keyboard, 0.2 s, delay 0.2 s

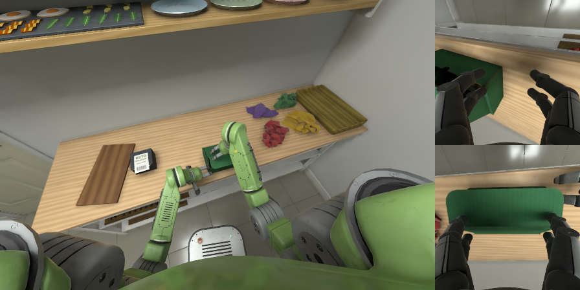R 48 644 396, -5 96 27, -96 3 -28, 126, tips 18 -74 147, 18 75 147, -18 74 147, -18 -74 146. L -88 742 314, 27 87 42, -88 40 -26, 74, tips 18 45 147, 18 -45 147, -18 -45 147, -18 45 146. Base. Camera 1665, 0 82 57, 100 0 0

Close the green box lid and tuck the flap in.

-
